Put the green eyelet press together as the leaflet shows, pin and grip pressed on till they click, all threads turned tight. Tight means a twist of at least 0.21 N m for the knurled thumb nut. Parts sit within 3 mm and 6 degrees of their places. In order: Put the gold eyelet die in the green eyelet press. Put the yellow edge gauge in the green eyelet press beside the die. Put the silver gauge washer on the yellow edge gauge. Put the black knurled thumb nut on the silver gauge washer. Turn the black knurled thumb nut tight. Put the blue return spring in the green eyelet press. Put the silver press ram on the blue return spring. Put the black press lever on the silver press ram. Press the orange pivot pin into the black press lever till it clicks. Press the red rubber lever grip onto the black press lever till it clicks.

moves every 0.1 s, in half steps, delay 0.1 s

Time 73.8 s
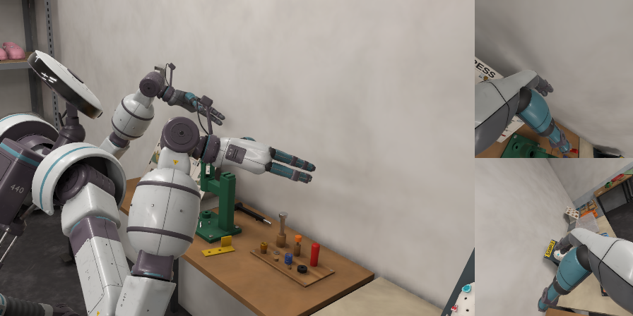C520 R534598516572536560564499423119t521486652i530630654m506630655e455675444 L482620699573527437451456425119t521513652i530370654m506370654e366688725

hold
R500496500 L500496500
R500490500e513500510 L500488500e503492497
R499482498e524498516 L499478498e502482496
R499474498e524490516 L499470498e500474494
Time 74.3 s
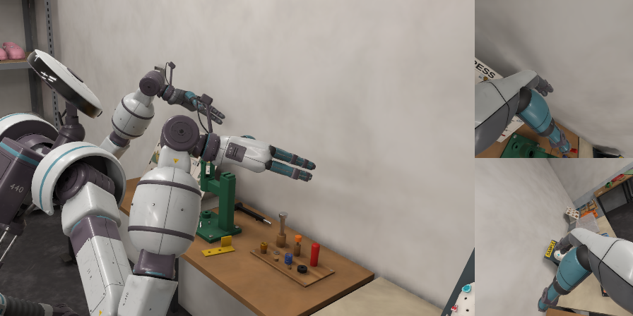C520 R533597516572536560564499423119t521486652i530630654m506630655e456675444 L482618699573527437451456425119t521513652i530370654m506370654e366687725

R500464500e523478515 L499464498e499466493
R500456500500500500500e524468516 L500454500e499458493
R498448501e526462515 L500448500e502452493
R500442500e531456515 L500444500e505448496
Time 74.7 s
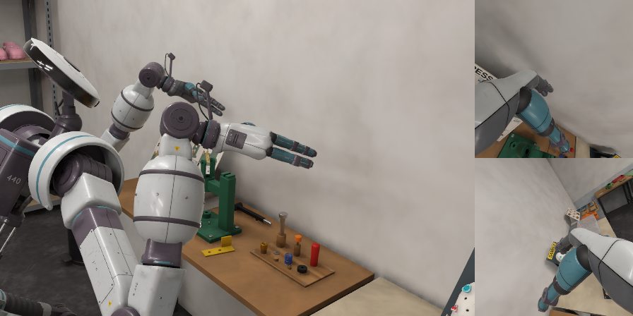C520 R533588516572535560564499423119t521486652i530630654m506630655e462671448 L482609699573527437451456425119t521513652i530370654m506370654e367680724

R500446500e527456514 L500446500502500499500e505450496
R500454500500500500500e518460509 L500452500e502456496
R500460500e511466507 L500460500e499460496
R500460500e512464508 L499458498e499458496
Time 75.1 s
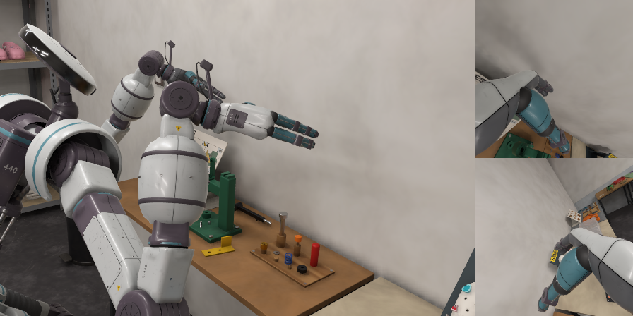C520 R533576516572536560564499423119t521486652i530630654m506630655e468660451 L482597699573527437451457424119t521513652i530370654m506370654e367667723

R500460500e512464508 L500460500e499458496
R500462500e509466508 L500460500e499460496
R500458500e512464508 L500458500e499458496
R500456500e512462508 L500456500e499456496
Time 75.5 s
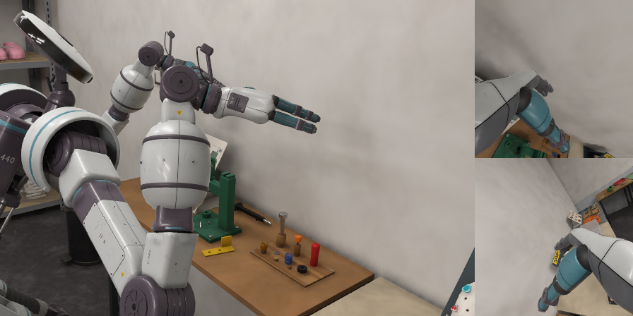C520 R533569516572535560564499423119t521486652i530630654m506630655e469654452 L482589699573527437451457424119t521513652i530370654m506370654e367661722

R500458500e508464506 L500458500e498456494
R500458500e508462506 L499456498e498456494
R497458500e509462508 L497456500e495456494
R497456500502500499500e509462508 L498454501e495454494
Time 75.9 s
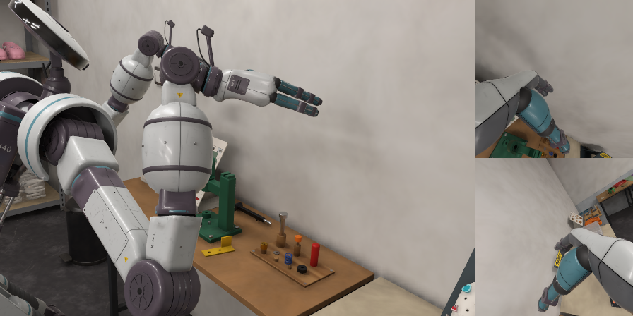C520 R533559516572535560564499423119t521486652i530630654m506630655e472646454 L482579698573527437451457424119t521513652i530370654m506370654e367651721

R500454500e509460508 L500452500e495452494
R500456500e506462508 L499456498e494454492
R500458500e506462508 L499458498e492454491
R499458498e505462509 L500458500e491454489
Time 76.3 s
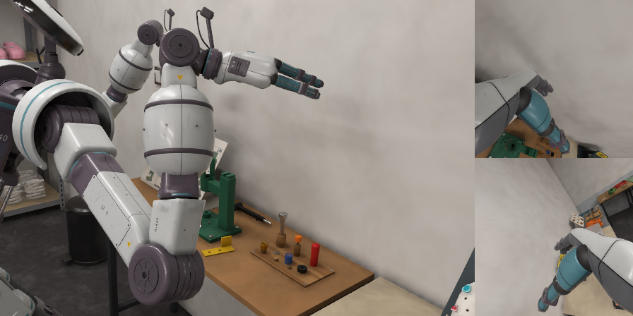C520 R533550516572534560564499423119t521486652i530630654m506630655e473638456 L481570698573527437451457424119t521513652i530370654m506370654e366641720

R499456498e505460509 L500454500502500499500e491452489
R498456501e505460509 L499454498e490452488
R500458500e505462509 L499456498e490452485
R500458500e506462510 L500458500e489450483
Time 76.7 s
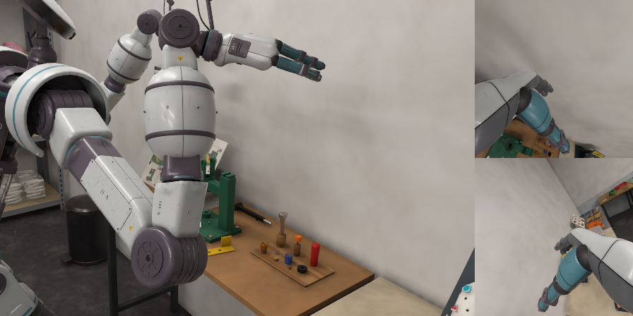C520 R532540516572534560564499423119t521486652i530630654m506630655e475629458 L481560698573527437450458424119t521513652i530370654m506370654e364631717

R501460502e505464512 L501462502e487452482
R501464502e503468513 L501468502e485456479
R503472503498500501500e499476514 L501478502498498501500e481462477
R504484505e501486517 L503490503e485472479
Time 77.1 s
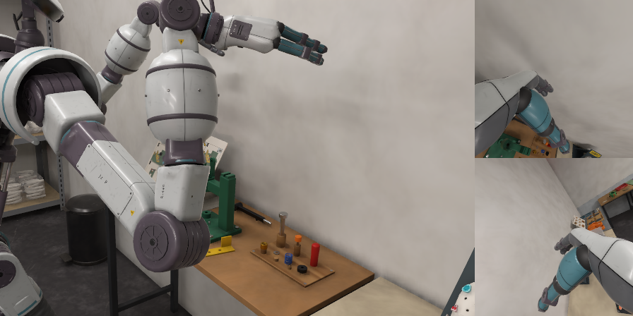C520 R533532515572534560564499423119t521486652i530630654m506630655e475622460 L481552698573527437451457424119t521513652i530370654m506370654e361621713

R505494506498500501500e507496520 L503502503500500503500e493490485
R505502506e510502518 L505512503
R503500503 L504502502498500501500
R500498500500500500500
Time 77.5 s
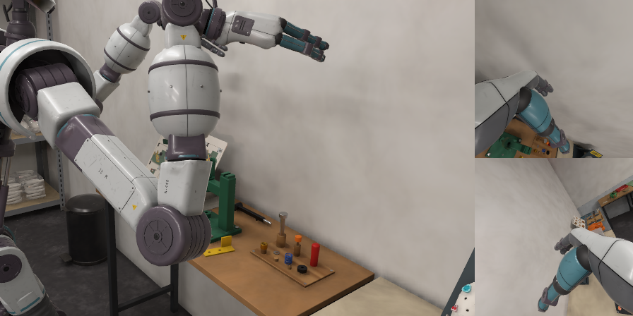C520 R534532517572536559564499423119t521486652i530630654m506630655e476621464 L482554699573528437451456425119t521514652i530370654m506370654e359618710

R497496497
hold
B501499503
B505493513
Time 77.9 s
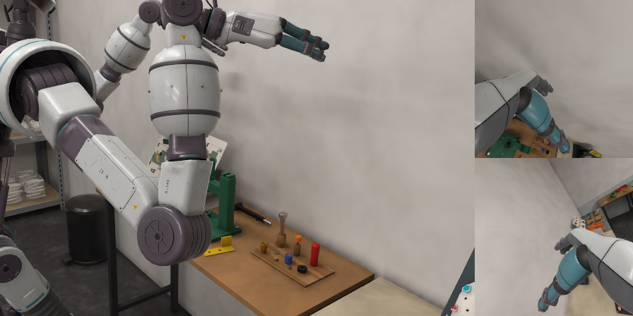C520 R534531516572536559564499423119t521486652i530630654m506630655e477620464 L482553699573527437451455425119t521514652i530370654m506370654e360618710

B511484527
B517477540
B520474547
B519475545
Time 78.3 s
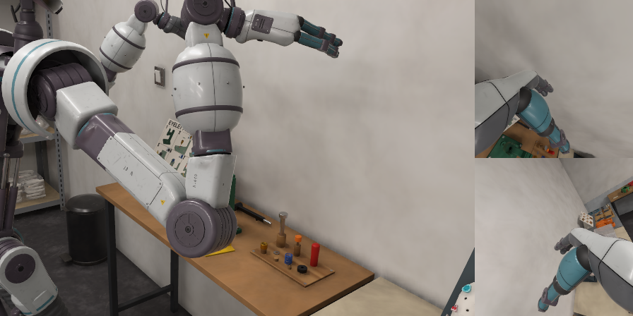C520 R545531531566536566571499429119t521486652i530630654m506630655e490620472 L478553709578527444458456421119t521514652i530370654m506370654e356618709

B515480536
B509488522
hold
hold
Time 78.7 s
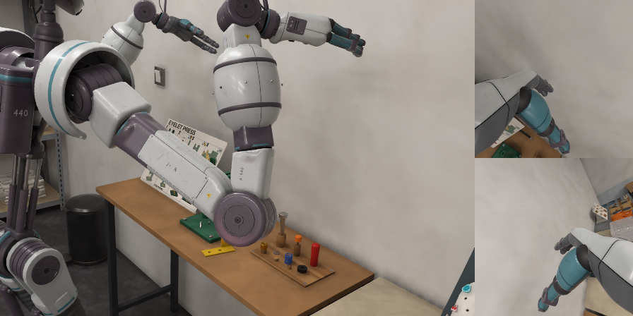C520 R559532549560537571577499436119t521486652i530630654m506630655e511620486 L475553719583528451466455417119t521514652i530370654m506370654e352618707

hold
hold
hold
hold
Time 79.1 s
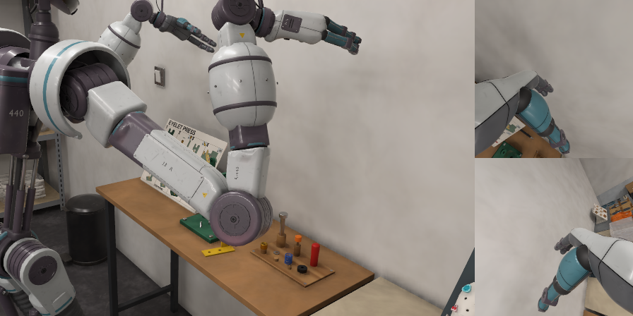C520 R557531547560536571577499436119t521486652i530630654m506630655e510620486 L474553718583527451466456417119t521514652i530370654m506370654e351618707

hold
hold
hold
hold
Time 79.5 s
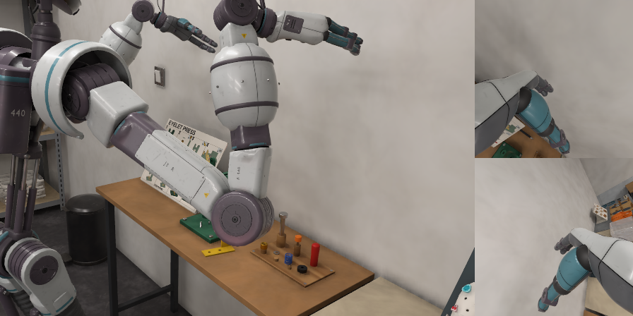C520 R557531548560536571577499436119t521486652i530630654m506630655e511620486 L474553718583527451466456417119t521514652i530370654m506370654e352618707

hold
Ri499500500m500494500
Ri496500500m500465495
Ri494500499m501435470
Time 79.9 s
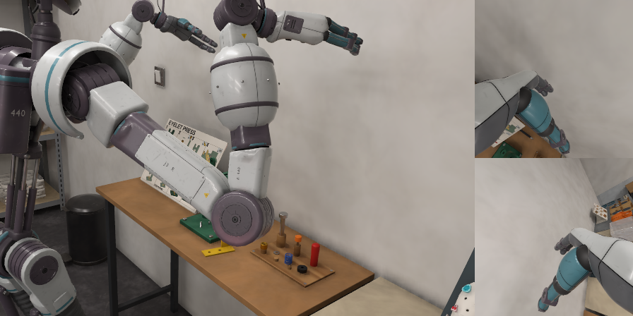C520 R557531548560536571577499436119t521486652i529630654m506625654e511620486 L474553718583527451466455417119t521514652i530370654m506370654e352618707

Ri493500499m502439449
Rm503466449
Rm502490470
Rm501498490
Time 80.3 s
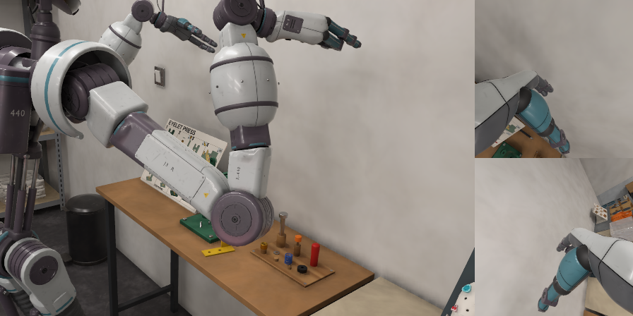C520 R557531548560536571577499436086t521486652i522629653m508555599e511620486 L474553718583527451466456417119t521514652i530370654m506370654e352618707

Rm500499497
hold
Rm500500499
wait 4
L500500500
Rt500503501i500490502 L494500505
Rt500506501i500487502 L477500517500496500500
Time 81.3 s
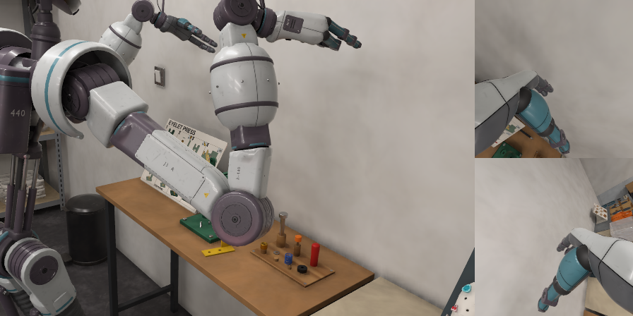C520 R557531548560536571577499436085t521486652i521629653m509554593e511620486 L474553718583527451466456417119t521514652i530370654m506370654e351618707

Rt500509501i500486501 L456500532500492500500
Rt500510500i500489500 L438500544500488500500
Rt500510500i500490500 L429498552500486500500
Rt500510500i500490500 L427498556500486500500
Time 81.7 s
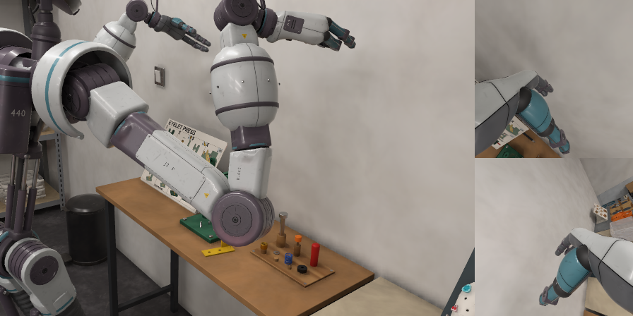C520 R557531548560536571577499436064t522498653i521611654m509554593e511620486 L464553726586527457471456415119t521514652i530370654m506370654e342619708

Rt500510500i500490500 L429500555500486500500
Rt500510500i500489500 L429502555500486500500
Rt500511500i500490500 L429500552500486500500
Rt500511500i500495500 L429500552500486500500
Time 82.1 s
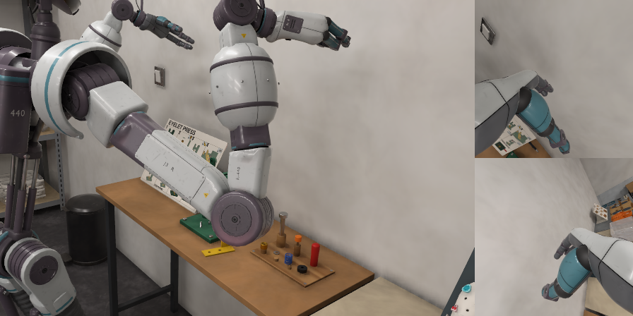C520 R557531548560536571577499436047t522509653i521599654m509554593e511620486 L451553737590527465479456413119t521514652i530370654m506370654e333619708

Rt500511500i500497500 L429498555500486500500
Rt500503500i501494500m500500499 L429500555500486500500
Rt500498500i500499500m499500500 L429500555500486500500
Rt500501500m499500500 L429500555500486500500
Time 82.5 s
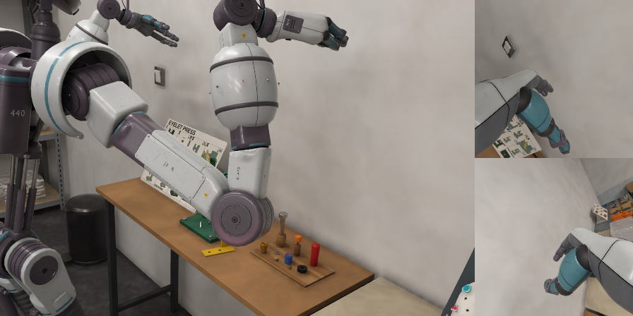C520 R557531548560536571577499436032t522521653i522592655m509554593e511620486 L436553748593527474488456411119t521514652i530370654m506370654e322620708

Rt500502500i500499500m500500501 L429500555501486502500
Rt500512499i501489499m501500498 L430502554500486500500
Rt500502500i500501500m501500500 L433500551500486500500
Rt500501500i499504500 L441500545500488500500
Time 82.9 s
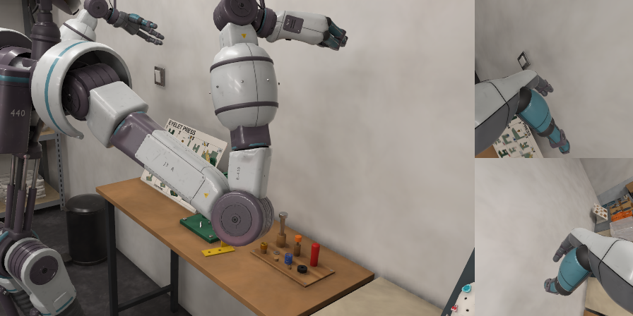C520 R557531548560536571577499436028t522523653i522588654m508554592e511620486 L420553760595527484497456410119t521514652i530370654m506370654e311619707

Rt500497500 L455500533500490500500
Rt500499500 L477500517
hold
hold
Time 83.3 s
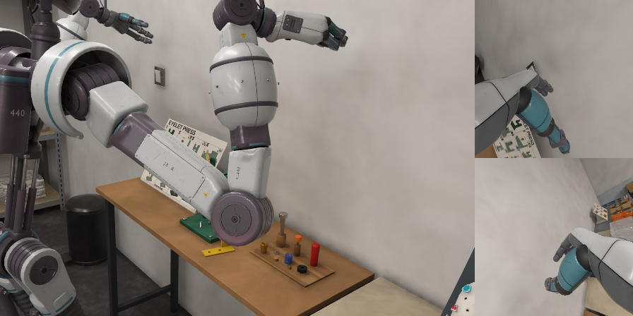C520 R557531548560536571577499436029t521524653i522592654m509554593e511620486 L410553768596527490503456410119t521514652i530370654m506370654e305619706

hold
hold
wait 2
R500500503499500498500
R501500507496500498500
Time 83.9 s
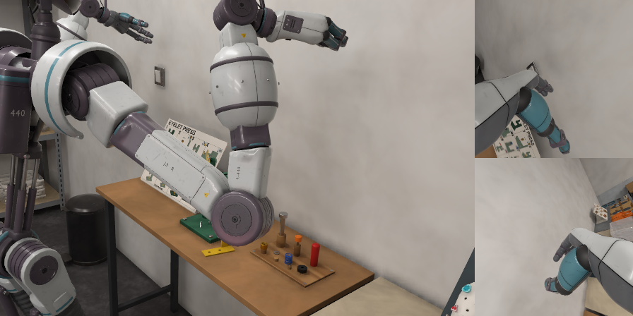C520 R557531548560536571577499436029t521524653i522592654m509554593e511620486 L411553768596527490503456410119t521514652i530370654m506370654e306619706

R500498513494498500500e506494500
R500498516493498498500e506494508
R500498521490498495500e508494509
R499496524488496495500e509492508
